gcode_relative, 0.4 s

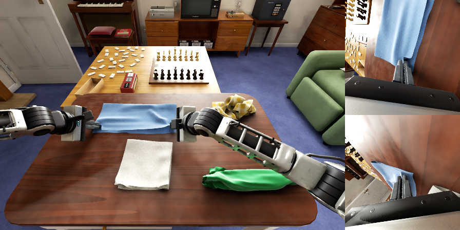R 507 -3 824, 56 42 -71, -79 -1 -62, 2. L 511 295 821, 60 -21 -77, -79 0 -61, 2. Base. Head 0 46. Camera 121 0 1277, 70 0 -72, 0 -100 0

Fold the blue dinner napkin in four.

T1 G91 G1 X-0.2 Y0.4 Z0.8 A0.1 B-0.1 C0.0 S15.3
T2 G91 G1 X-0.2 Y-0.5 Z0.9 A-0.1 B-0.1 C-0.1 S14.8
